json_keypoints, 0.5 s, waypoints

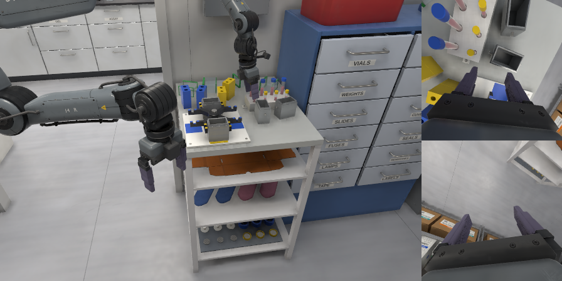R 463 14 176, 0 0 -100, 0 100 0, 94. L 298 627 120, 11 18 -98, 85 -53 0, 62. Base. Camera 915 -310 679, -54 60 -59, 74 67 -1
{"right": {"points": [462.9, 14.3, 295.9, 463.0, -42.7, 175.9, 463.0, 71.3, 175.8]}, "left": {"points": [284.5, 605.1, 237.2, 332.2, 605.0, 119.8, 263.1, 648.5, 120.0]}, "base": [0.0, 0.0, 0.000]}

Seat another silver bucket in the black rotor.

{"right": {"points": [463.1, 14.2, 295.9, 463.1, -42.8, 175.9, 463.1, 71.2, 175.9]}, "left": {"points": [384.9, 692.2, 214.7, 442.6, 719.2, 105.2, 369.1, 754.6, 105.6]}, "base": [0.0, -0.3, 0.000]}
